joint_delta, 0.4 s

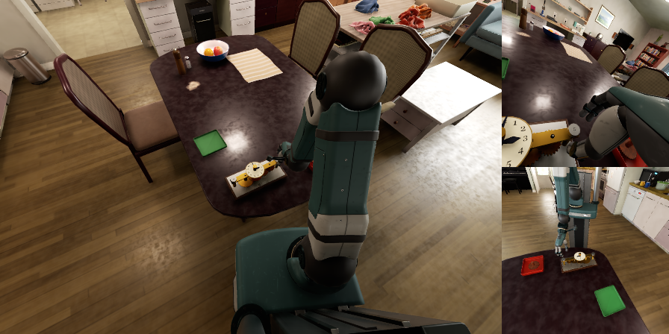R joints 3 33 138 -36 21, 512 -1 141, 17 20 -96, 94 -34 9, 48, tips 15 15 124, 24 76 125, 6 79 125. Torso joints 675. Base. Camera 9 168 863, 54 -4 -84, -8 -100 0

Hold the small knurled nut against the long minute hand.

R462477510508363490t500504500i500496500m500493500 B500500500
